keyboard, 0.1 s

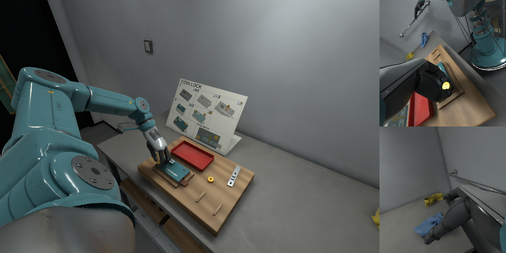R 443 343 -104, -16 53 83, 97 -6 22, 96, tips 15 -12 123, 21 106 124, 4 106 125. L -123 482 475, 0 100 0, -79 0 61, 21, tips 16 -30 124, 24 -66 125, 6 -65 125. Base. Head 55 34. Camera 570, 0 55 83, 100 0 0

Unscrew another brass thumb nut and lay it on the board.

L> e12 z2
